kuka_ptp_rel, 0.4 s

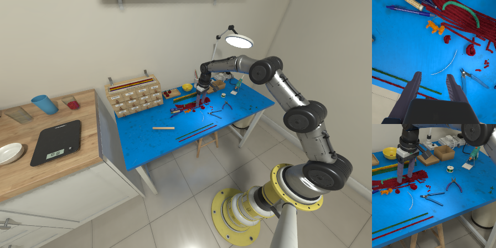R joints -6 49 7 57 1 61 -11, 608 68 891, 10 2 -99, 29 -96 1, 44. Camera 70 463 1405, 59 -32 -74, -47 -88 0

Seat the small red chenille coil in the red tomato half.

PTP_REL {A1 1.55, A2 16.60, A3 -4.37, A4 -17.00, A5 0.14, A6 2.92, A7 -6.39}
GRIP(35.0)
